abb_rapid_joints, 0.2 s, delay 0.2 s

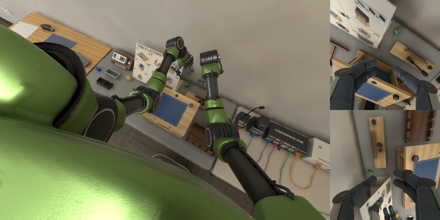R joints -32 36 67 -21 -68 -147, 662 88 1083, 0 0 -100, -100 0 0, 33, tips 0 -25 145, 12 25 146, -12 24 146. L joints 7 30 68 38 -85 109, 676 224 1031, 0 0 -100, 43 -90 0, 32, tips 0 25 145, 12 -24 146, -12 -24 147. Torso joints 810. Base. Camera 89 28 1792, 35 21 -91, 50 -87 0
T_ROB_R: MoveAbsJ [-31.5,36.0,66.5,-21.3,-68.1,-146.9], vmax, fine, tool0;
T_ROB_R: g_MoveTo 32.7;
T_ROB_R: Set_thumb [0.0,-25.5,145.2];
T_ROB_R: Set_index [11.5,24.6,146.3];
T_ROB_R: Set_middle [-11.5,24.0,146.5];
T_ROB_L: MoveAbsJ [6.9,30.2,67.7,37.9,-84.5,109.1], vmax, fine, tool0;
T_ROB_L: g_MoveTo 32.2;
T_ROB_L: Set_thumb [0.0,25.1,145.0];
T_ROB_L: Set_index [11.5,-24.2,146.5];
T_ROB_L: Set_middle [-11.5,-24.2,146.7];
Set_torso [809.6];
Set_base [0.0,0.0,0.0];

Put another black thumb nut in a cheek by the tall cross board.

T_ROB_R: MoveAbsJ [-31.7,36.2,66.3,-21.4,-68.1,-146.7], vmax, fine, tool0;
T_ROB_R: g_MoveTo 32.9;
T_ROB_R: Set_thumb [0.0,-25.3,145.2];
T_ROB_R: Set_index [11.5,24.7,146.2];
T_ROB_R: Set_middle [-11.5,23.9,146.5];
T_ROB_L: MoveAbsJ [7.1,30.2,67.7,38.1,-84.5,109.0], vmax, fine, tool0;
T_ROB_L: Set_index [11.5,-24.5,147.0];
T_ROB_L: Set_middle [-11.5,-24.0,146.6];
Set_base [12.9,-64.9,0.1];
